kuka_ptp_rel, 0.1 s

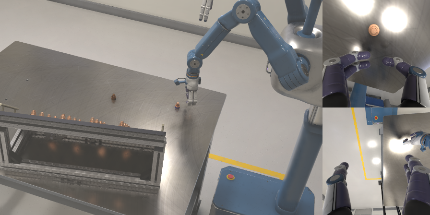R joints 163 -16 79 16 -83 -86, 532 -110 383, 0 0 -100, 1 100 0, 126, tips 0 -75 146, 12 74 147, -12 74 147. L joints 135 -16 107 29 -29 102, 507 142 35, -1 -5 -100, 46 -89 4, 24, tips 0 21 129, 12 -20 131, -12 -20 131. Torso joints 741. Camera 235 1811 1220, 19 -78 -59, -95 -30 10

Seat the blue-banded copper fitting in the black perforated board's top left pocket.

R: PTP_REL {A1 0.11, A2 0.07, A3 0.17, A4 -0.03, A5 0.07, A6 -0.06}
L: PTP_REL {A1 -1.04, A2 1.33, A3 -2.25, A4 -4.44, A5 -0.62, A6 2.47}
L: GRIP(24.1)
